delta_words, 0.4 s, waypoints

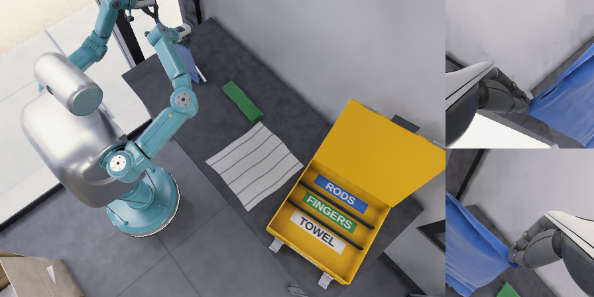R -200 1047 943, 12 98 15, 61 -19 77, 0, tips 16 40 124, 21 46 124, 8 49 126. L -356 1046 1104, 16 98 12, -77 20 -61, 0, tips 14 -45 125, 21 -49 125, 5 -46 125. Base. Camera 1339, -4 92 39, 100 4 0

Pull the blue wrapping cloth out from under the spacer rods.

R left 6 up 29 near 8t503531486i498482491m497489493 L left 7 up 29 near 7 tipaway 1 tipright 2t505468485i497521489m500510494 B500500500
